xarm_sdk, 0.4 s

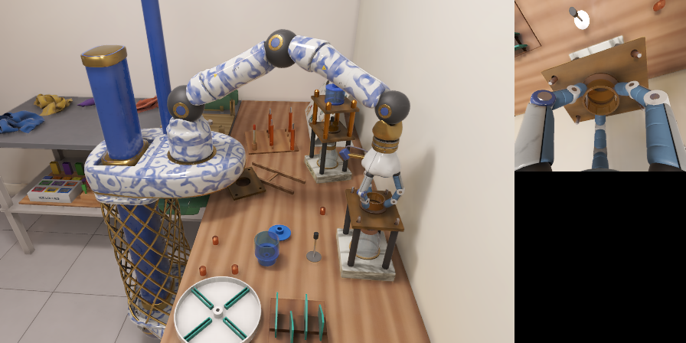R 601 -230 208, 0 -2 -100, 75 66 -2, 48, tips 0 -31 146, 28 16 146, -28 16 146. Base. Camera 368 -997 762, -8 84 -53, 100 9 -1
arm.set_servo_cartesian([601.2, -229.7, 207.9, -179.1, 1.0, 131.3])
arm.set_gripper_position(286)
arm.move_thumb(0.0, -31.0, 146.3)
arm.move_index(28.2, 16.4, 146.0)
arm.move_middle(-27.6, 16.1, 146.1)
base.move(0.0, 0.0, 0.0)

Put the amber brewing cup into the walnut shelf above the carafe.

arm.set_servo_cartesian([601.7, -229.7, 204.6, -179.1, 1.1, 131.3])
arm.set_gripper_position(279)
arm.move_thumb(0.0, -32.4, 146.2)
arm.move_index(29.1, 16.2, 145.8)
arm.move_middle(-27.7, 16.9, 146.1)
base.move(-0.1, -0.1, 0.0)
